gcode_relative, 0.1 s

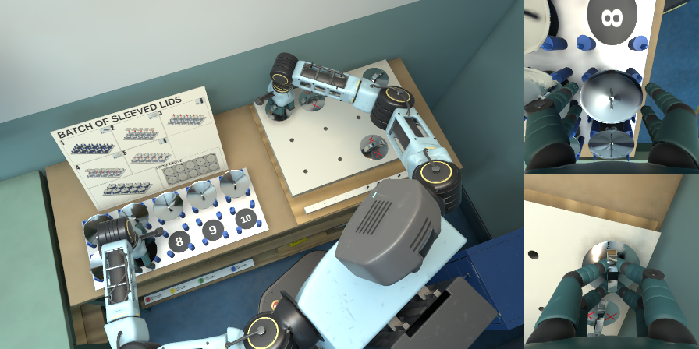R 581 -256 882, 6 -1 -100, 99 -14 6, 0, tips 18 -3 129, 19 6 130, -19 5 130, -19 -4 129. L 493 352 876, 0 0 -100, -93 37 0, 89, tips 19 53 131, 19 -52 131, -19 -53 131, -19 52 131. Base. Camera 102 237 2057, 27 -24 -93, -66 -75 0

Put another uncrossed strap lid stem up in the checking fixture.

T1 G91 G1 X-2.0 Y3.5 Z12.3 A1.4 B0.1 C0.3 S0.0
T2 G91 G1 X-0.6 Y-4.4 Z10.6 A-1.1 B0.3 C0.2 S88.5
